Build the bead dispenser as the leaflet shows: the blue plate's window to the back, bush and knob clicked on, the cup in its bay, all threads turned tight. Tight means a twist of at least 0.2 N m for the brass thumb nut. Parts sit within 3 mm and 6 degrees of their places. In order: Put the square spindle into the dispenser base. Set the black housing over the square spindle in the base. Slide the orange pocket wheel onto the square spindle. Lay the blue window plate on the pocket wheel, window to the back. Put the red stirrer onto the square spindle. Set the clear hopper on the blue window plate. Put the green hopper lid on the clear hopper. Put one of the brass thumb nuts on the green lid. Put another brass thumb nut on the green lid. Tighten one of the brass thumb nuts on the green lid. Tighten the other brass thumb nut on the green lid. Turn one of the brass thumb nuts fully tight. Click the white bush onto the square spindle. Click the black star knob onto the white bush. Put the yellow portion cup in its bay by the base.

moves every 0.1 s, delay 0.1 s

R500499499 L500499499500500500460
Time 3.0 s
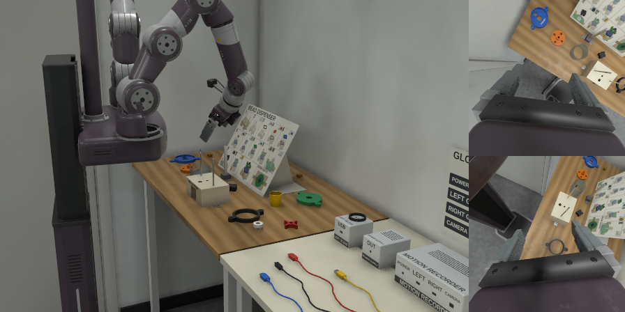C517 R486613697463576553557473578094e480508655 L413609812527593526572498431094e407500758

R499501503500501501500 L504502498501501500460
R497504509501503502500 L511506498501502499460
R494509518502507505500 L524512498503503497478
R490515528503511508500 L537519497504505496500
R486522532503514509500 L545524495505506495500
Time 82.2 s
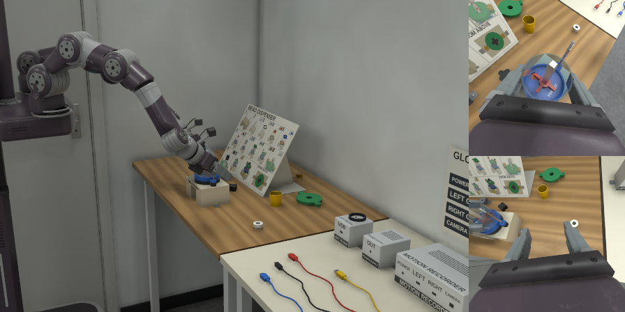C517 R493648693559564549564500423066e417558681 L479662752563564456443500418085e391578784

hold
hold
hold
L498499500500500500510
hold
hold
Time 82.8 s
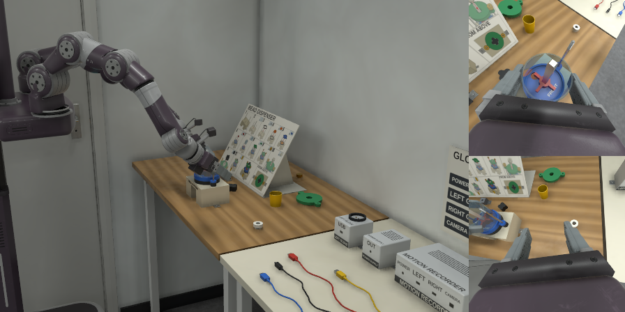C517 R493648693559564549564500423066e417558681 L478662752563564456443499418094e391578784

hold
L499494501
L499486501
L497477501
L496468502
L492467508500499500500
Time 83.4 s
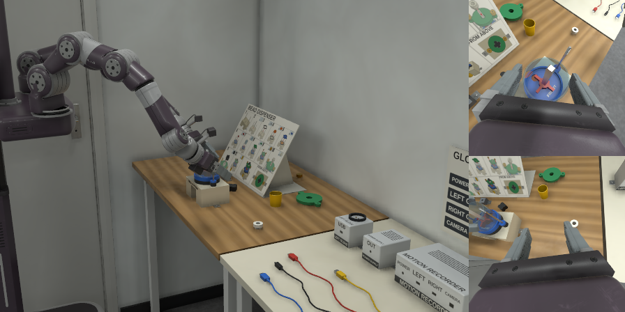C517 R493648693559564549564500423066e418558681 L478659752563564456443500418094e390573784

L485470515500497500500
L478473524500495501500
L472474532500494501500
L468474536500494501500
L467474537501493501500
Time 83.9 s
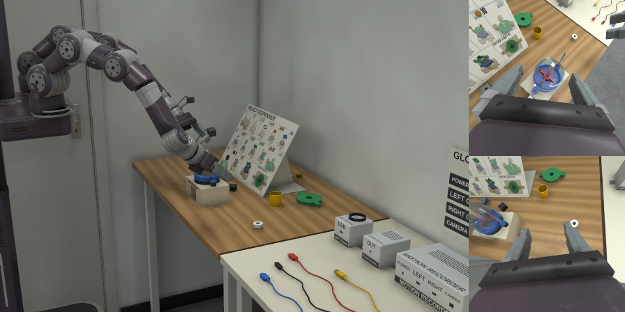C517 R493648693559564549564500423066e418558681 L470641762566564461449500414094e384554789

L467474537501493501500
Re500501500 L467474537500493501500e478464515
L467474537500493502500
L468474537500493502500
L467475537501493501500
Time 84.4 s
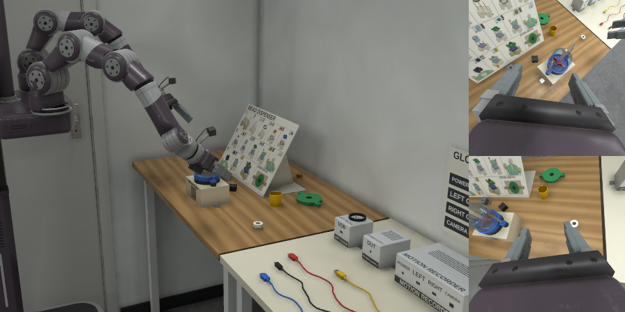C517 R493648693559564549564500423066e418558681 L453627782570565470460500408094e370534797

L467473538501493501500
L467474537500493501500
L468475536500493501500
L472478532500494501500
L477481528500495501500
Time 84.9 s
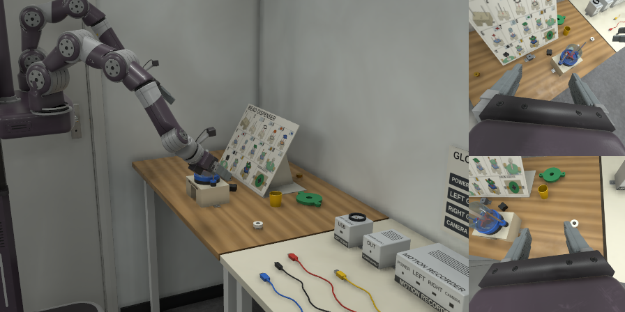C517 R493648693559564549564500423066e418558681 L436613801573566480473500404094e354519804

L483486521500496501500
L488491514501497501500
L493495508
L496497503500499501500
hold
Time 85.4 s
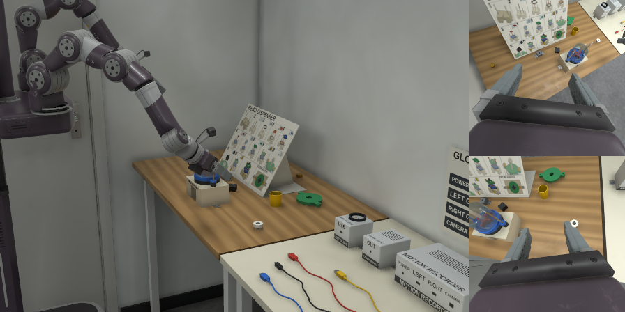C517 R493648693559564549564500423066e418558681 L429607811573566484479501402094e347513806

hold
hold
B501499500
B506496500
B513492500
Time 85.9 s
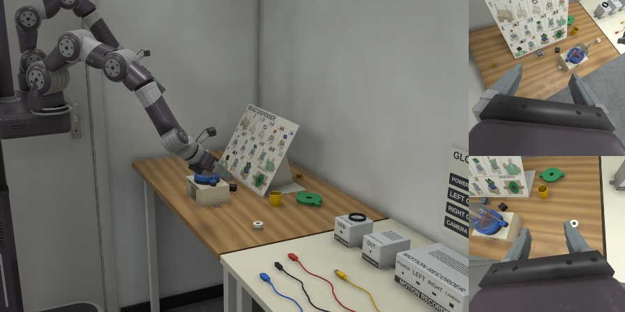C517 R493648693559564549564500423066e418558681 L429607811573567485479500402094e347513805

B519487500
B525482500
B532478500
B538474499
B542471499
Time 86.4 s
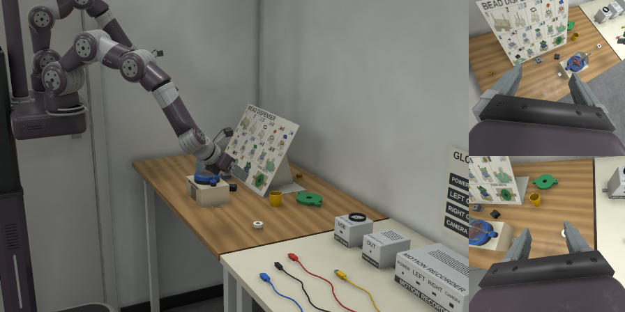C517 R508648690559564549564500423066e431558679 L444606808573567485479500402094e360513803

B546468500
B550465500
B554463500
L500500500 B556462500
B558460500
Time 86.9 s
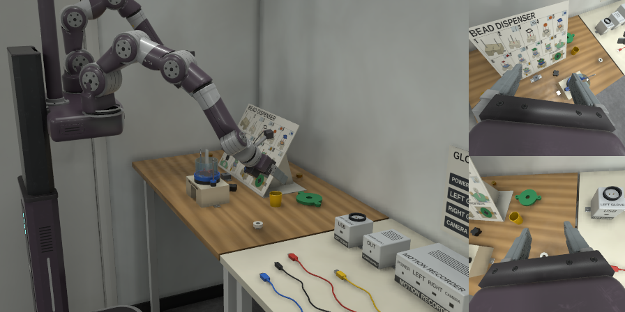C517 R540648684559564549563500423066e462558674 L476607802573567485479500402094e391513798

B559459499
B559459499
B558460500
B557461500
B555462500
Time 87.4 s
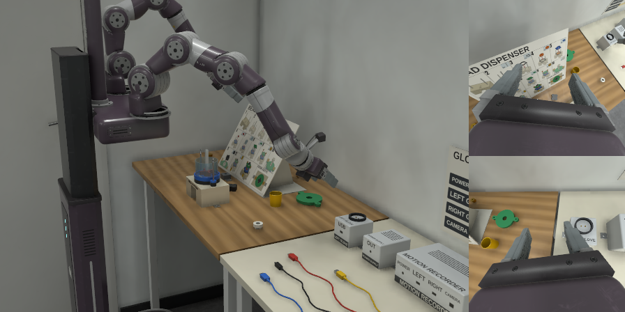C517 R575648678559565549563500423066e499558667 L511607796573567485479500402094e429513791

B552465500
B548467500
B544469499
B540472499
B535476500
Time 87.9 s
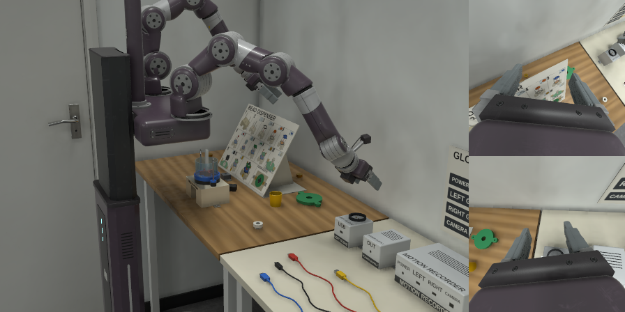C517 R607648672559565548563500423066e532558661 L544607791573567484479500402094e461513785

B529481500
B523485500
B516489500
B509493500
hold
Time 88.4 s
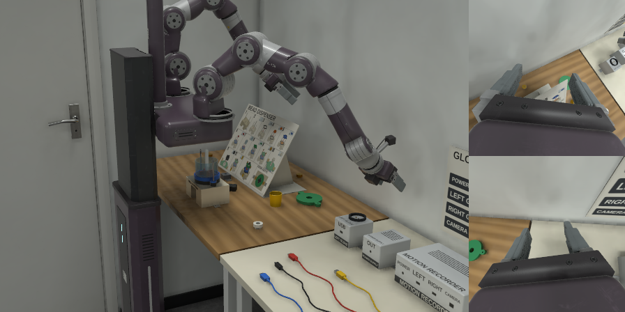C517 R625648669559565548563500423066e549558658 L562607788572567484479500402094e478513782

hold
hold
hold
hold
hold
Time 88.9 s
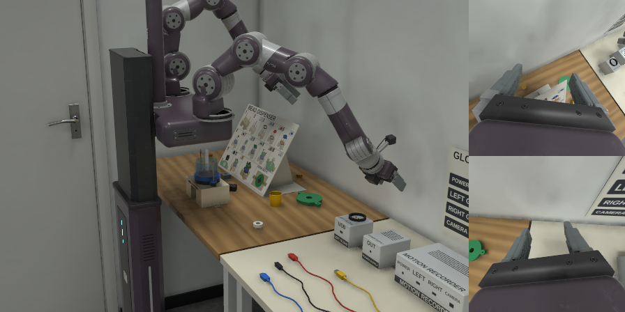C517 R625648669559564548563500423066e550558658 L562607787573567484479500402094e480513782

hold
hold
R494498506500497500472 L491502500500502500500
R490498512499493501500 L483506500500505500500
R484498521498488502500 L470512500500510499500
